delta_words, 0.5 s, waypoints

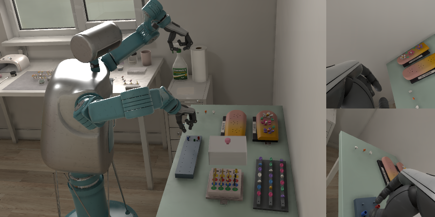R 28 809 1396, 5 100 3, 84 -6 55, 5, tips 15 32 124, 16 61 125, 6 44 74. L 29 543 1617, 0 100 0, -100 0 -9, 7, tips 18 -31 106, 18 -63 108, 7 -43 74. Base. Camera 879, -4 45 89, 100 9 0

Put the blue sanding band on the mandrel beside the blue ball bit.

R right 1 down 37 open 1t500501500i500499500m500500500 L right 0t500500500i501500500m500500500 B500500500
